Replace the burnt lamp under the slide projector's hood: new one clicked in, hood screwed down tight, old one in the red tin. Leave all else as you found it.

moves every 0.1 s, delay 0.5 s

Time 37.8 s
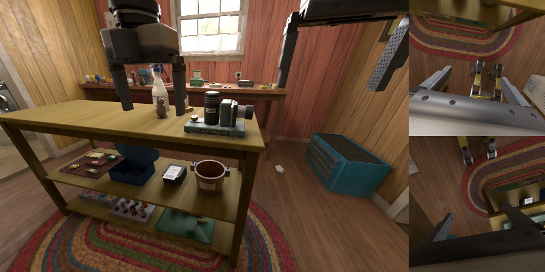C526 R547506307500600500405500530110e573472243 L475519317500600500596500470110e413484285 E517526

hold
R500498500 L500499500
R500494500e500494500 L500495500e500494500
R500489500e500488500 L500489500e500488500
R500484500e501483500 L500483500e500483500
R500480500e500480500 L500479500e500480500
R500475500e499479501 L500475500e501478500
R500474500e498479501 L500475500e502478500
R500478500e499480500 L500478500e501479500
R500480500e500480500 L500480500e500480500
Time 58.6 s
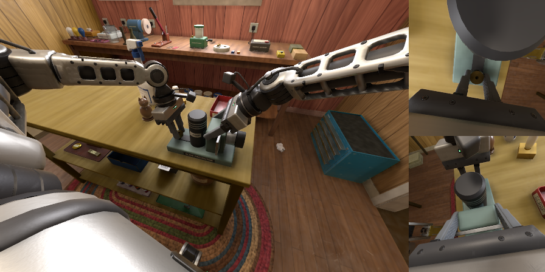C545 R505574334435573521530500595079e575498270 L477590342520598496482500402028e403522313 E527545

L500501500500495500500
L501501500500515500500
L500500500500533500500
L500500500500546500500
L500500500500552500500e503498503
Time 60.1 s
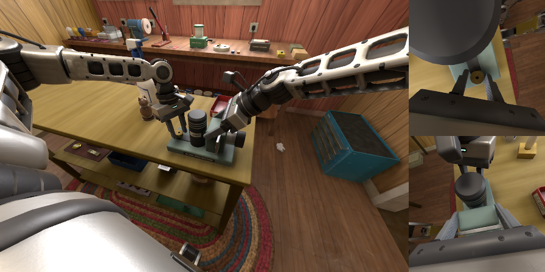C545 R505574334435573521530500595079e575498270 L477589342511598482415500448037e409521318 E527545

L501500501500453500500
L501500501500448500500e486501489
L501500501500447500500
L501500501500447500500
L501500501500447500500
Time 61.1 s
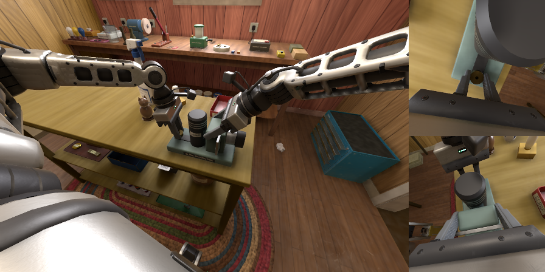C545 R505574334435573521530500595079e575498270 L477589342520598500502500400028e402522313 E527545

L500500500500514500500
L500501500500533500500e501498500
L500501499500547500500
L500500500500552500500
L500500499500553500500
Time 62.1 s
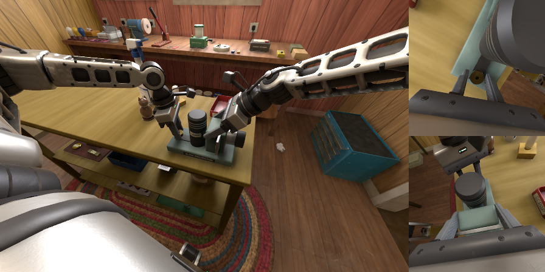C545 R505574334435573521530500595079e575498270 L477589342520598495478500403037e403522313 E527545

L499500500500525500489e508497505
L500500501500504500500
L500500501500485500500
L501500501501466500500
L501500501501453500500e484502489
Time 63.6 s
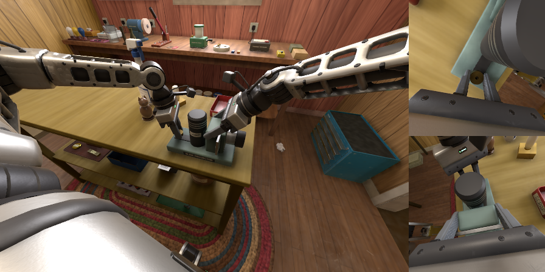C545 R505574334435573521530500595079e575498270 L477589343520598504522500402028e402521312 E527545

hold
hold
L500500500500509500509
L500500500500520500500
L500500500500534500500
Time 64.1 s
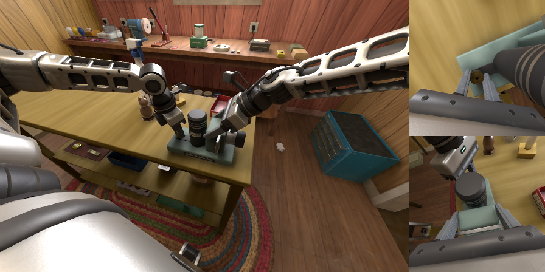C545 R505574334435573521530500595079e575498270 L477589343516598513561500421028e402521312 E527545

L500501499500546500500
L500500499500552500500
L500500499500553500500
L500500500500554500500
L500500500500554500500e513497511
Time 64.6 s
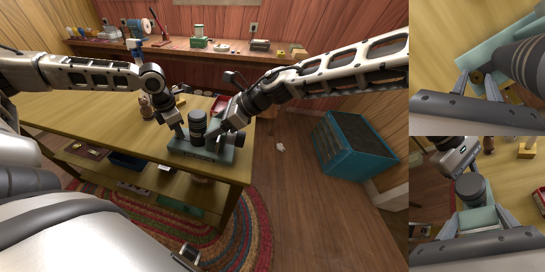C545 R505574334435573521530500595079e575498270 L477589343519598507535500406037e401522312 E527545

L500500499500553499500
L499500499501551499500e515494510
L499501500501540500500
L500500501500524500489
L500500501500504500500
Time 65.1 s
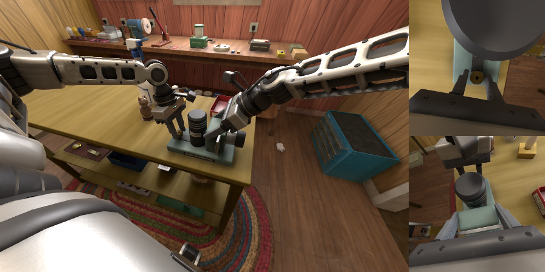C545 R505574334435573521530500595079e575498270 L477589342516598487441499419037e406523316 E527545

L500500500500486500500
L501500501500467500500
L501500501501453500500
L501500501501447500500e484502488
L501500501500447500500
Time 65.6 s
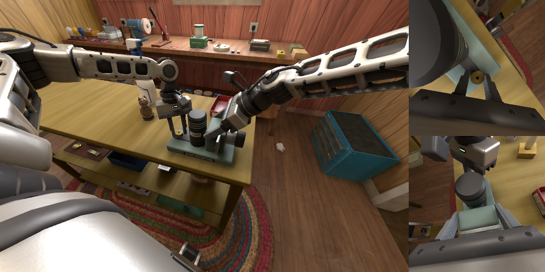C545 R505574334435573521530500595079e575498270 L477589342507598480407500464028e411521319 E527545

L501500501500447499500
L500500501500447499500
L500500501500447499500e494499494
L500500501500449500500
L500500501500460500500
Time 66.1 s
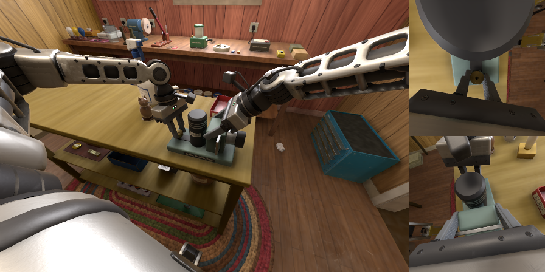C545 R505574334435573521530500595079e575498270 L477589342519598494472500404028e404523314 E527545

L500500500500475499509
L500500500500495499500
L500500500500514500500
L500500500500533500500
L500501499500547500500e502497501
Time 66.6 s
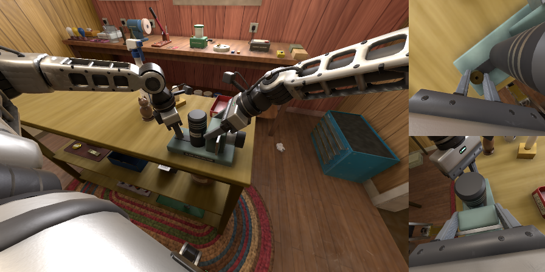C545 R505574334435573521530500595079e575498270 L477589343517598511551500414028e401523312 E527545

L500501500500552500500
L500500500500553500500
L500500499500553500500
L499500499500553500500
L499500499500554500500e516496512
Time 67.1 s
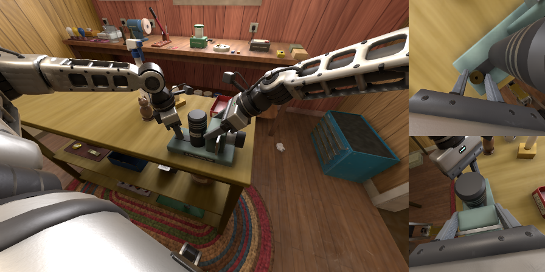C545 R505574334435573521530500595079e575498270 L477589342521598504517500401037e401523312 E527545

L499500500500552500500
L500500500501540500500
L500501500501524500489
L499500500500504500500
L501500501500485500500
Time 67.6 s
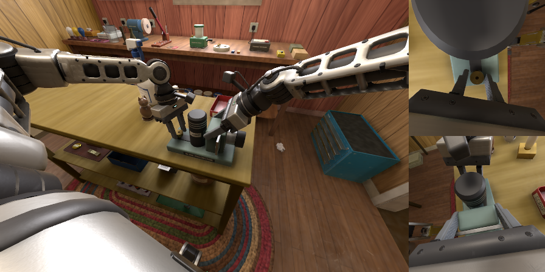C545 R505574334435573521530500595079e575498270 L477589342514598484426500433037e407522317 E527545

L501500501500467500500e490499493
L501500501500453500500
L501500501501448500500
L500500501500447500500
L500500501500447500500e488501490
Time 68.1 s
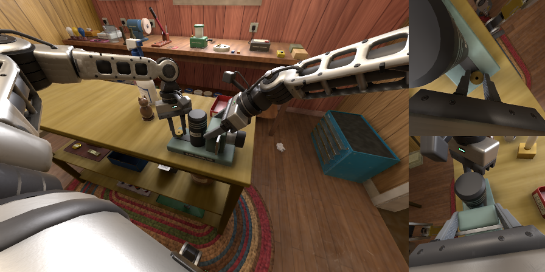C545 R505574334435573521530500595079e575498270 L477589342508598481410499457028e410522319 E527545

L500500501500447500500
L500500501500447500500
L500500501500449500500e496499497
L499500501500460499500
L500500500500475500509
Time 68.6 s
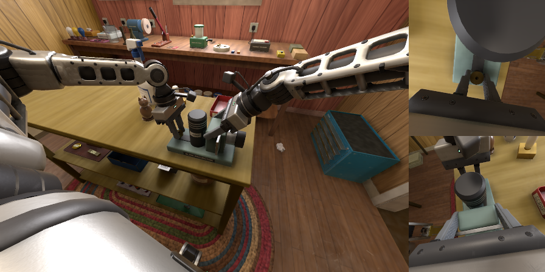C545 R505574334435573521530500595079e575498270 L478589342520598496482500402028e403523313 E527545

L500500500500495500500
L500500500500514500500
L500500500500533500500
L500500499500547500500e502498501
L500501499499552500500
